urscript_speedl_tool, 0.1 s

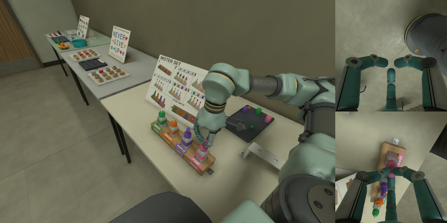R 140 420 343, 1 100 0, -89 1 -46, 9, tips 0 -11 146, 11 6 146, -11 7 146. L -439 365 85, 0 100 0, 94 0 35, 15, tips 0 16 132, 14 -8 132, -14 -8 132. Base. Camera 571, 0 64 77, 100 0 0

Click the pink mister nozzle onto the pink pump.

speedl(in_tool([-0.001, 0.004, 0.068, 0.00, 0.00, 0.00]), a=5) # right
rq_move(255) # right
set_thumb([0.000, 0.000, 0.000]) # right
set_index([0.000, 0.000, 0.000]) # right
set_middle([0.000, 0.000, 0.000]) # right
speedl(in_tool([0.000, 0.000, 0.000, 0.00, 0.00, 0.00]), a=5) # left
rq_move(227) # left
set_thumb([0.000, 0.000, 0.000]) # left
set_index([0.000, 0.000, 0.000]) # left
set_middle([0.000, 0.000, 0.000]) # left
set_base([0.000, 0.000, 0.00])
